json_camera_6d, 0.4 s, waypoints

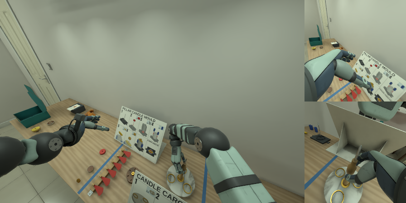R 169 358 554, 46 86 22, -50 45 -74, 38, tips 13 14 104, 20 65 105, 6 65 105, -8 34 55. L -217 94 438, 60 17 78, 70 37 -61, 81, tips 13 10 103, 18 -89 104, 3 -89 105, -11 -90 102. Base. Camera 746, 0 -86 -51
{"right": {"position": [0.169, 0.358, 0.554], "rotation": [0.737, -0.229, -0.636, -0.499, 0.452, -0.740], "gripper": 0.038, "thumb": [0.013, 0.014, 0.104], "index": [0.020, 0.065, 0.105], "middle": [0.006, 0.065, 0.105], "ring": [-0.008, 0.034, 0.055]}, "left": {"position": [-0.217, 0.094, 0.438], "rotation": [0.392, -0.915, -0.099, 0.699, 0.366, -0.615], "gripper": 0.081, "thumb": [0.013, 0.010, 0.103], "index": [0.018, -0.089, 0.104], "middle": [0.003, -0.089, 0.105], "ring": [-0.011, -0.090, 0.102]}, "base": [0.000, 0.000, 0.000]}

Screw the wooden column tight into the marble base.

{"right": {"position": [0.170, 0.358, 0.554], "rotation": [0.736, -0.236, -0.634, -0.498, 0.446, -0.744], "gripper": 0.030, "thumb": [0.013, 0.018, 0.104], "index": [0.020, 0.060, 0.105], "middle": [0.006, 0.060, 0.105], "ring": [-0.008, 0.034, 0.055]}, "left": {"position": [-0.217, 0.094, 0.439], "rotation": [0.392, -0.914, -0.099, 0.699, 0.367, -0.614], "gripper": 0.081, "thumb": [0.013, 0.010, 0.103], "index": [0.018, -0.089, 0.104], "middle": [0.003, -0.089, 0.105], "ring": [-0.011, -0.090, 0.102]}, "base": [0.000, 0.000, 0.000]}
